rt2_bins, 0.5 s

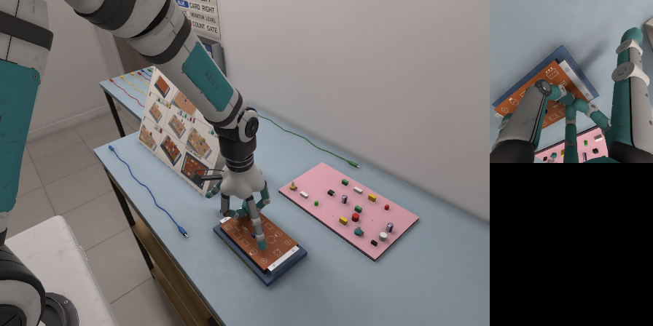R 498 116 845, -1 0 -100, 100 -2 -1, 3, tips 0 -9 133, 105 -34 136, 7 8 134, -7 7 133, -106 -35 134. Base. Camera 195 -317 1403, 47 64 -61, 77 -63 -7

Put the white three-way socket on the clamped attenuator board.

0 128 128 125 128 126 128 255 128 128 128 128 128 128 128 128 128 128 128 128 128 128 128 128 128 128
